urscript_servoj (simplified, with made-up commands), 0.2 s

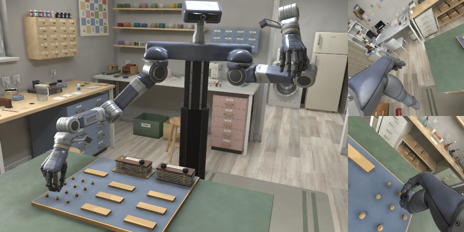R joints 57 53 -51 52 46 -55 -13, 598 -508 887, 1 0 -100, 99 -17 1, 16, tips 15 31 124, 23 61 125, 6 63 125, -10 42 56, -22 42 51. L joints 61 99 -32 91 80 -115 26, 442 323 1332, 0 0 -100, -100 0 0, 96, tips 15 12 123, 21 -106 124, 4 -106 125, -13 -107 122, -28 -104 102. Torso joints 637. Base. Camera 1577 -18 1482, -96 -6 -29, -7 100 3
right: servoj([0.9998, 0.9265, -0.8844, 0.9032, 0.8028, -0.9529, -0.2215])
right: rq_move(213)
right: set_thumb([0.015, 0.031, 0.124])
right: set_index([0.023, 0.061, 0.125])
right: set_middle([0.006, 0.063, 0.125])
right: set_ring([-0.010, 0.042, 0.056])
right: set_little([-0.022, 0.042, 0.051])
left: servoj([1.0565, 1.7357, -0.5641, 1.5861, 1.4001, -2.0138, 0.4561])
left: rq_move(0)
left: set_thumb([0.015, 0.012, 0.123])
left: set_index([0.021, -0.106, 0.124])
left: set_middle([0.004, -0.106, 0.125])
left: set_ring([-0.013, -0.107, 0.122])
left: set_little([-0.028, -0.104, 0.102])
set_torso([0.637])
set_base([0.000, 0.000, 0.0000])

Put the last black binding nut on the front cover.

right: servoj([1.1306, 0.8307, -0.9132, 1.1385, 0.8351, -1.0832, -0.3363])
right: rq_move(252)
right: set_thumb([0.017, 0.048, 0.119])
right: set_index([0.022, 0.053, 0.123])
right: set_middle([0.006, 0.055, 0.121])
right: set_little([-0.021, 0.041, 0.051])
left: servoj([1.0560, 1.7354, -0.5651, 1.5854, 1.3989, -2.0127, 0.4555])
set_base([0.000, 0.000, -0.0002])
